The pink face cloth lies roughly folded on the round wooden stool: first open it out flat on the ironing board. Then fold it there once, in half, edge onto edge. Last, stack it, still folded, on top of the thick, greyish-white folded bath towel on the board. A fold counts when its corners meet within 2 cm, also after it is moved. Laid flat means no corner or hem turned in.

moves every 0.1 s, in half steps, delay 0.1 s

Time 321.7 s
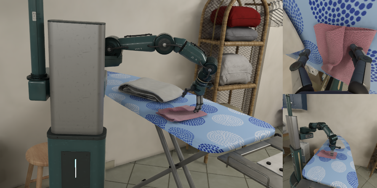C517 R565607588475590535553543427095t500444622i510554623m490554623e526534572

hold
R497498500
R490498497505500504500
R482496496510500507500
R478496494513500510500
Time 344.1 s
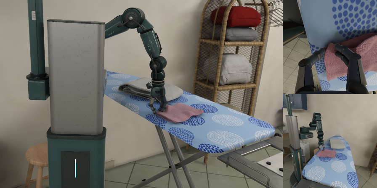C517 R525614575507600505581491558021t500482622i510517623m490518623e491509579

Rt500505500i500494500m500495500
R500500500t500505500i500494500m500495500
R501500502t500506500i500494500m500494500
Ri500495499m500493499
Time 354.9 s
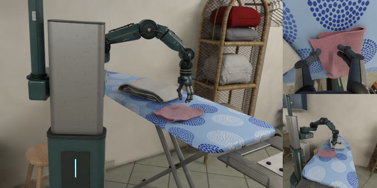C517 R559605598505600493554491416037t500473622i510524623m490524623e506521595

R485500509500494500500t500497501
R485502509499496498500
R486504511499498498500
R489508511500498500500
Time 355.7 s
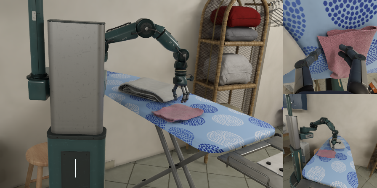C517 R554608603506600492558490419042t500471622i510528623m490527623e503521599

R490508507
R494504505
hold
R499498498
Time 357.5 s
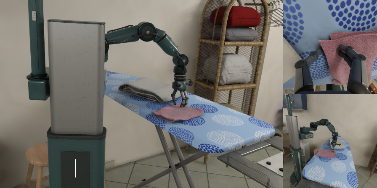C517 R554614604505600493558491419041t500471622i510527623m490527622e505524599

Rm500502501
Ri500501501
Rt500504500i500497501m500497501
Rt500505500i500496501m500496501
R500500497t500505500i500495500m500495500
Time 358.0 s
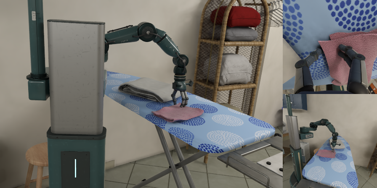C517 R554614603505600492558491419037t500474622i510526623m490525623e505524599

R500500497t500505500i500495500m500495500
R499500498t500505500i500495500m500495500
Rt500505500i500495500m500495500
R499500498t500506500i500495500m500494500
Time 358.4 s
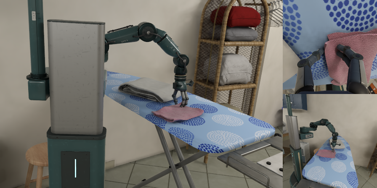C517 R555614603505600492558491419029t500479623i510522623m490522624e505524598

Rt500506500i500494500
R499502498t500506500i500494500m500494500
R498502497t500507499i500494499m500493499
Rt500502499i500493499m500493499
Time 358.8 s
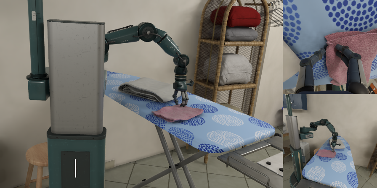C517 R555614603505600492558491419022t500482623i510519624m490519624e506524598

R499502498i500493499m500493499
R499502498m500493499
R499502498i500494499m500493499
Ri500494499m500493499
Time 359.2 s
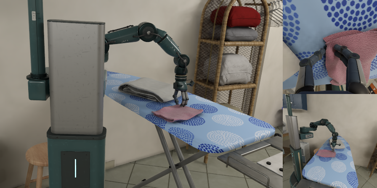C517 R555614602505600492558491419020t500481623i510516624m490516624e506524598

R497502500t500502499i500494499m500493499
Rm500493499
Rt500501500i500494500m500498499
R496502498
R498494497i500493500
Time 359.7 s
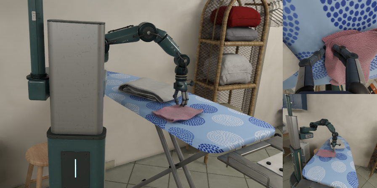C517 R555614602505600492558491419019t500480623i510513624m490514624e506524598

R501486494503500500500i500492499
R503480490t500502499i500492498
R503476490501500502500i500492499
R503474490
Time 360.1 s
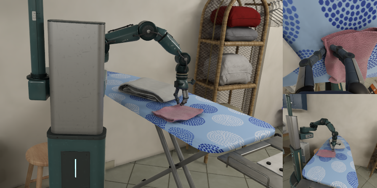C517 R556610601505600494558492419012t500482622i510505623m490513623e506522596

R504478492i500495500
R501486494t500506498i500496498m500495498
Rt500519492i500488493m500485494
Rt500504500i500498500m500496500
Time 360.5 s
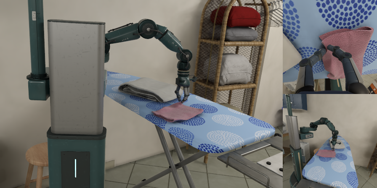C517 R557607600504600494558492419001t500488620i510498621m490508621e505520596

Rt500500502m500499502
Rt500498503m500501503
Rt500502502m500497501
Rt500504500m500495500
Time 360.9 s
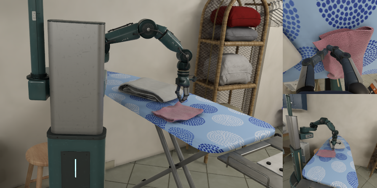C517 R557607600504600494558492419000t500490622i510499623m490506623e506521596

Rt500505500i500504500m500497500
Rt500505500
Rt500498500i500510500m500506500
R494500502t500488500i500516500m500515500
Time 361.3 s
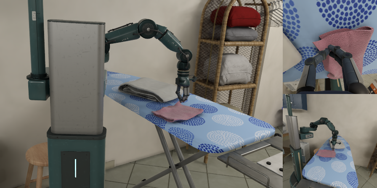C517 R557607600504600494558492419000t500493622i510504623m490504623e505520596

R490502503500498500500t500479500i500523500m500522500
R490502503t500479500i500522500m500522500
R490502503500498500500
R488504501
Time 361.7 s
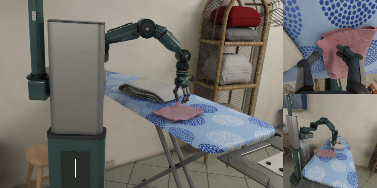C517 R555608601504600494559492420041t500471623i510527623m490527623e504520596

R488504501499498498500
R490504503
R490504503500498500500
R491508502500498500500
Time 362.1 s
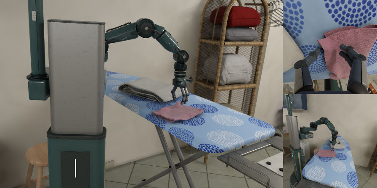C517 R553609602505600493560492420046t500469622i510530623m490530623e503520597

R493512500
R494514499
R497514500
R499516498
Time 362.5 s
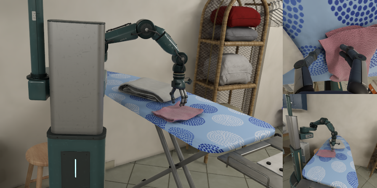C517 R552612602505600493560492421046t500469622i510530623m490530623e504522598

R499514498
R497508500
hold
hold
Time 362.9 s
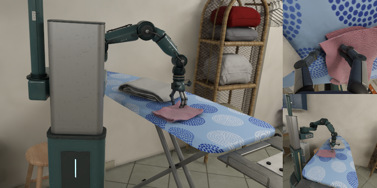C517 R552614602505600493560491421047t500469622i510530623m490530623e504523598

R499500498t500501500i500499500m500499500
Rt500505500i500495500m500495500
R500500497
R500500497t500505500i500495500m500495500
R499500496t500506500i500495500m500495500
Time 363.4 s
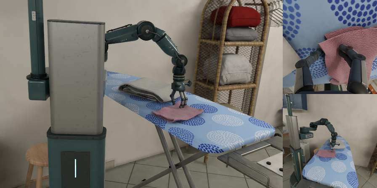C517 R552614601505600493560491421039t500473622i510527623m490527623e504523598

Rt500506500i500495500m500495500
R500502497t500506500i500495500m500495500
Rt500506500i500495500m500495500
R498500497t500506500i500495500m500495500
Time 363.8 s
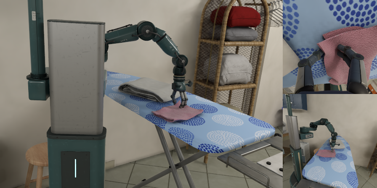C517 R553614601505600493560491421028t500481622i510523623m490523623e505523597

R498500497t500506500i500495500m500495500
R500500497t500506500i500495500m500495500
R500498497t500506500i500495500m500495500
Rt500506500i500495500m500495500
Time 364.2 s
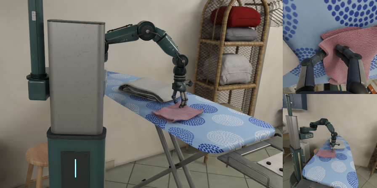C517 R553614600505600493560491421017t500488623i510519623m490519623e505523597

R499498496t500506500i500495500m500494500
Rt500506500i500495500m500494500
R499498496t500506500i500494500m500494500
Rt500507499m500494499
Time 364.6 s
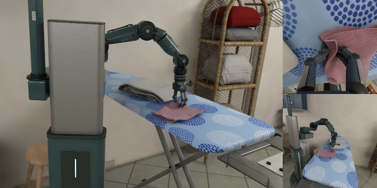C517 R554614600505600493560491421007t500493623i510515624m490514624e505523596

R499498498t500507499i500493499m500493499
R499498498i500493499m500493499
Rt500502498i500493499
Rt500502498i500493499m500493499
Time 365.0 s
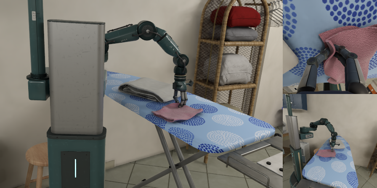C517 R554613600505600493560491421002t500494624i510511624m490510624e505523596

R499500498i500493499m500493499
Ri500493499m500493499
Ri500492499m500493499
Ri500494499m500494499
R497498500t500516492i500488494m500488494
R500490497t500528483i500479488m500479488
R504480495503500500500t500534474i500473483m500473483
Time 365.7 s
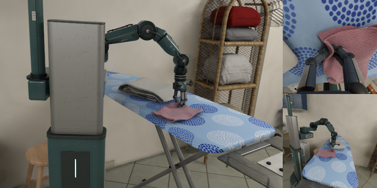C517 R554613599505600493560491421000t500494623i510507624m490505624e505522596

R505474491m500475485
R505472491502500503500t500531476m500477485
R510472490502500503500
R513474487504498502500m500478486
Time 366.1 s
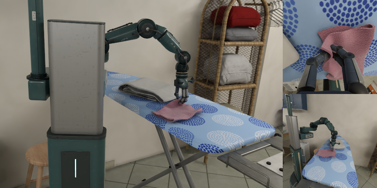C517 R555607598504600495560494420000t500496622i510507624m490502622e505519594

R519480488505500504500
R522488486505500504500
R523492487505500504500
R521494489505500504500
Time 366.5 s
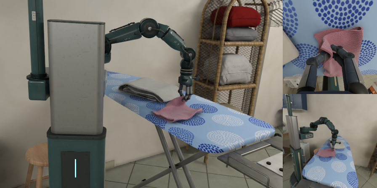C517 R560604595501600498561498421000t500496622i510507624m490502622e509520591

R511496491
hold
hold
hold
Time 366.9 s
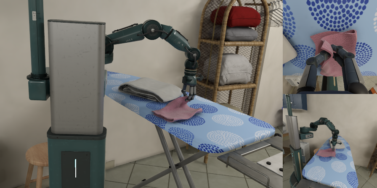C517 R562603594500600500561500421000t500496622i510507624m490502622e511521590

hold
hold
R502508496
R504518495
R504522495
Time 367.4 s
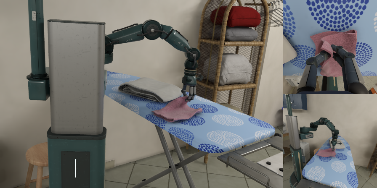C517 R563605594500600500561500420000t500496622i510507624m490502622e512522589

R502522496
R497520500
R494520502
R492518503
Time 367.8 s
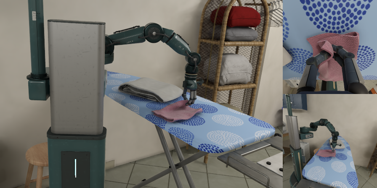C517 R563609594500600500561500421000t500496622i510507624m490502622e513524589

R492516503
R494508502
R496502501
hold
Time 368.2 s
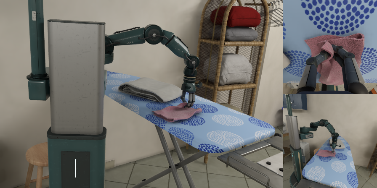C517 R562613594500600500561500420000t500496622i510507624m490502622e513526590

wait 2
R501490489500504500500
R503480478500510500500
R506472465500516500500
R507468457502520499500
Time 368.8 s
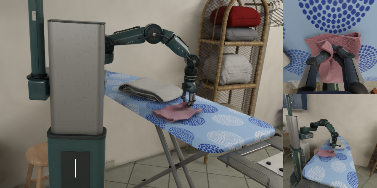C517 R563611592500600500558500418000t500496622i510507624m490502622e513525589

R504474449503522500500
R501482446503524500500
R499490443504524502500
R496494442504524502500
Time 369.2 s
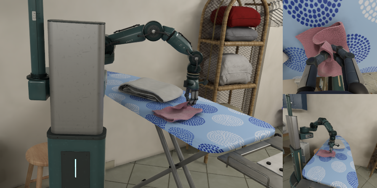C517 R564605580500600502541502409000t500497622i510507623m490501622e513521580

R496496442504526502500
R496496442504526502500
R496496442506524501500e502508463
R497496444506524501500e502506463
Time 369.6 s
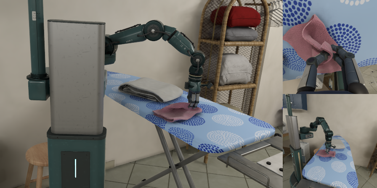C517 R564604569499600505525505403000t500497622i510507623m490500622e514520574

R497496454503520500500e502500470
R499496466503516500500e504502476
R498498481
hold
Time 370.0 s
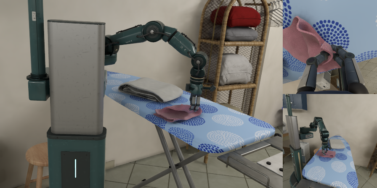C517 R563604558500600509509509401000t500497622i510507623m490500622e514521567

hold
hold
hold
hold
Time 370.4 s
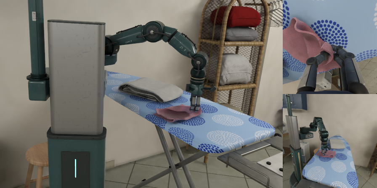C517 R563604558500600508509508401000t500497622i510507623m490500622e514521567

R497500502500502500500
hold
Rm500481487
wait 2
R499498488
R499500473503498500500
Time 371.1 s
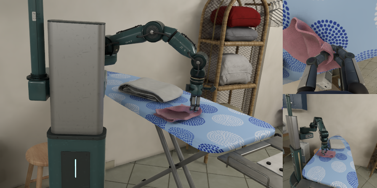C517 R563604558500600508509508401000t500497622i510507623m490500622e514521567

R501502462
R503502458506498501500
R511502461506494501500
R522502466506488501500
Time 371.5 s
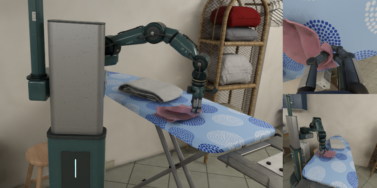C517 R564604551499599511510511401000t500497622i510507623m490500622e515522562

R530504474506484501500
R537506482506482501500
R534504489506484501500
R527502492504488499500
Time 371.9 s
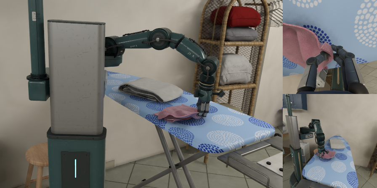C517 R572606544496599515522516404000t500497622i510507623m490500622e524530553

R513500497
R501498502502496499500
hold
hold
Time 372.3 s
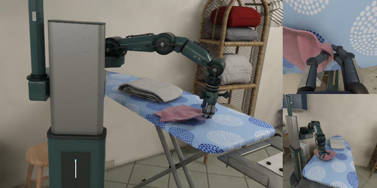C517 R574606544495598517527517405000t500497622i510507623m490500622e525531552

R498500501
R503500500500498497500
R516498501504494495500
R528494501505490491500
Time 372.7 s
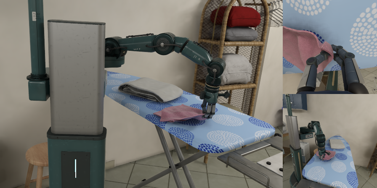C517 R576606544497598518529518406000t500497622i510507623m490500622e526532551

R539494498507486487500
R542496498511482484500
R541496501514482479500
R542498505518484474500
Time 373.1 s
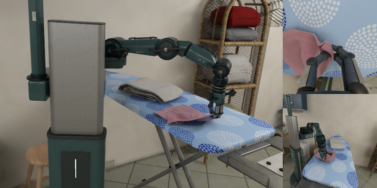C517 R585605543504597524541520411000t500497622i510507623m490500622e528536547

R540500509523486467500
R540502512526486465500
R537504512526488465500
R531504511523490467500
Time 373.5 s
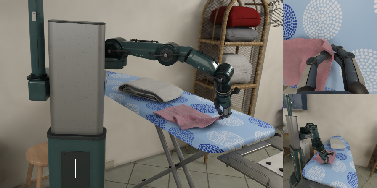C517 R595606545523588541555523420000t500497622i510507624m490501622e529541542

R522502509518492474500
R512502506511496484500
R504500505505498494500
hold
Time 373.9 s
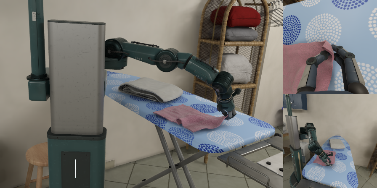C517 R600606547534578552563523426000t500497622i510507624m490501622e528547538

hold
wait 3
R494498502
hold
hold
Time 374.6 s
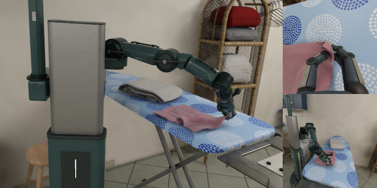C517 R599606547534578552563523426000t500497622i510507624m490501622e528546538

hold
R500504500504500495500
R500512497507502490500
R502514496509502488500
R503516498509502488500
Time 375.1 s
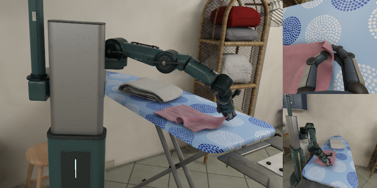C517 R600607546537575554563522426000t500497622i510507624m490501622e528548538

R504514495509502488500
R502512496507502490500
R500506497505500494500t500529478
hold
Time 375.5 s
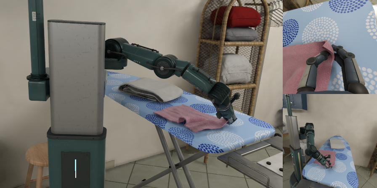C517 R601611545544568558564522426000t500498621i510507624m490501622e527553535

hold
Rm500479486
Rt500528478m500480486
Rt500517488i500484491m500490493
Rt500492499i500506499m500512500
Rt500474501i500521500m500524501
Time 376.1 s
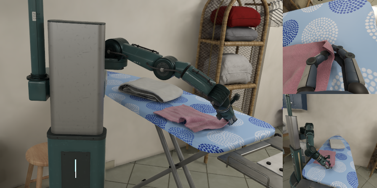C517 R601611545544568559564522427000t500498621i510508623m490502622e527554535

Rt500470501i500524500m500528501
Rt500476501i500519500m500522500
Rt500490500i500508500m500511500
Rt500498500i500502500m500504500
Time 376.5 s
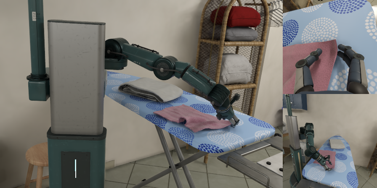C517 R601611545544568559564522427046t500469622i510530623m490529623e527554535

hold
R497498500502502496500
R500498497504502492500
R502496496507500492500
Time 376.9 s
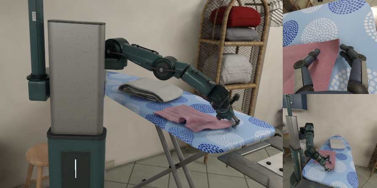C517 R602611544546566559564522426047t500468622i510530623m490531623e526554535

R502496493507500492500
R506496488509502488500
R509494485511502484500
R509490483509502485500
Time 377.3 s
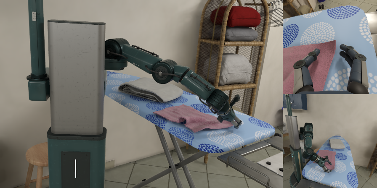C517 R604610542552557563565521427047t500468622i510530623m490531623e525558530

R507484482507502490500
R503472485499502498500
R499456486488502507500e502468509
R490446487478502514500
